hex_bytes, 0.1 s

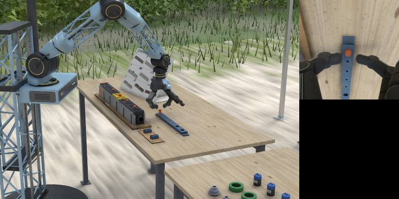R 59 872 2653, 0 100 0, 92 0 39, 29, tips 0 -27 158, 30 123 158, 0 25 160, -30 125 157. Base. Camera 925, 0 30 96, 100 0 0

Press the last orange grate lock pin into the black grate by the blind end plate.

8017FE82B7D980F81DDE0800800800800800800800800800800800800800800800
